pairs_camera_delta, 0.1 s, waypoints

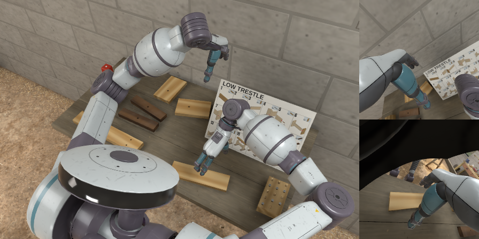R 140 171 1284, 0 62 79, -75 52 -41, 119, tips 21 -14 152, 30 130 154, 6 130 155. L 136 -200 1168, 4 64 77, -51 67 -53, 119, tips 22 14 152, 30 -130 154, 6 -130 154. Base. Camera 1222, -4 -64 -77

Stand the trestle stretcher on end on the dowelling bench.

R: position x=-33 y=+2 z=+3 rotation rx=-0.3 ry=-8.2 rz=-11.2 thumb thumb_x=+0 thumb_y=+0 thumb_z=+0 | L: position x=+0 y=+0 z=-1 rotation rx=-0.1 ry=+0.1 rz=-0.1 | base forward=+0 left=+0 turn_left=+0.0
